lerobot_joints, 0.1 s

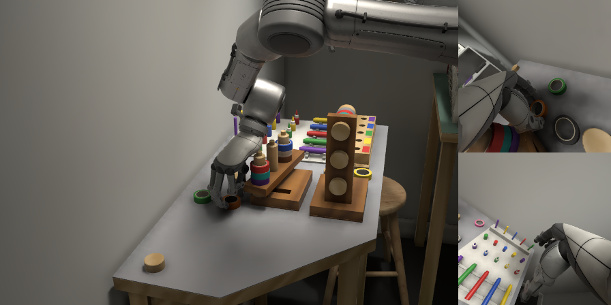R joints 50 74 -20 118 -110 92 -133, 547 -293 245, 0 0 -100, 100 0 0, 104, tips 9 -10 133, 25 112 135, 7 113 135, -11 113 131. L joints 99 35 -115 85 -100 78 -44, 638 165 16, 0 0 -100, -43 -90 0, 40, tips 14 -22 134, 25 -78 135, 7 -78 136, -11 -43 71. Torso joints 661. Base. Camera 317 1044 558, 31 -85 -42, -95 -32 -5
{"right_j1.pos": 49.9, "right_j2.pos": 74.1, "right_j3.pos": -20.2, "right_j4.pos": 118.3, "right_j5.pos": -110.4, "right_j6.pos": 91.8, "right_j7.pos": -133.5, "right_grip.pos": 100, "right_thumb_x.pos": 8.8, "right_thumb_y.pos": -10.0, "right_thumb_z.pos": 133.1, "right_index_x.pos": 24.9, "right_index_y.pos": 112.2, "right_index_z.pos": 134.9, "right_middle_x.pos": 6.5, "right_middle_y.pos": 112.7, "right_middle_z.pos": 135.3, "right_ring_x.pos": -11.4, "right_ring_y.pos": 113.1, "right_ring_z.pos": 131.3, "left_j1.pos": 98.9, "left_j2.pos": 35.0, "left_j3.pos": -115.0, "left_j4.pos": 84.7, "left_j5.pos": -100.4, "left_j6.pos": 78.1, "left_j7.pos": -43.5, "left_grip.pos": 38, "left_thumb_x.pos": 13.9, "left_thumb_y.pos": -22.4, "left_thumb_z.pos": 134.2, "left_index_x.pos": 25.4, "left_index_y.pos": -78.4, "left_index_z.pos": 135.5, "left_middle_x.pos": 7.1, "left_middle_y.pos": -77.9, "left_middle_z.pos": 135.7, "left_ring_x.pos": -11.1, "left_ring_y.pos": -43.4, "left_ring_z.pos": 71.4, "t1.pos": 660.5, "forward.pos": 0.0, "left.pos": 0.0, "turn_left.pos": 0.0}

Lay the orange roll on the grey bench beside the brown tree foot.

{"right_j1.pos": 49.9, "right_j2.pos": 74.1, "right_j3.pos": -20.2, "right_j4.pos": 118.3, "right_j5.pos": -110.4, "right_j6.pos": 91.8, "right_j7.pos": -133.4, "right_grip.pos": 100, "right_thumb_x.pos": 8.8, "right_thumb_y.pos": -9.9, "right_thumb_z.pos": 133.1, "right_index_x.pos": 24.9, "right_index_y.pos": 112.2, "right_index_z.pos": 134.9, "right_middle_x.pos": 6.5, "right_middle_y.pos": 112.7, "right_middle_z.pos": 135.4, "right_ring_x.pos": -11.4, "right_ring_y.pos": 113.0, "right_ring_z.pos": 131.4, "left_j1.pos": 98.5, "left_j2.pos": 34.8, "left_j3.pos": -115.2, "left_j4.pos": 84.5, "left_j5.pos": -100.8, "left_j6.pos": 77.8, "left_j7.pos": -43.2, "left_grip.pos": 33, "left_thumb_x.pos": 14.2, "left_thumb_y.pos": -24.6, "left_thumb_z.pos": 134.1, "left_index_x.pos": 25.4, "left_index_y.pos": -75.8, "left_index_z.pos": 135.5, "left_middle_x.pos": 7.1, "left_middle_y.pos": -75.1, "left_middle_z.pos": 135.6, "left_ring_x.pos": -11.2, "left_ring_y.pos": -43.2, "left_ring_z.pos": 70.8, "t1.pos": 660.6, "forward.pos": 0.1, "left.pos": -0.1, "turn_left.pos": 0.0}
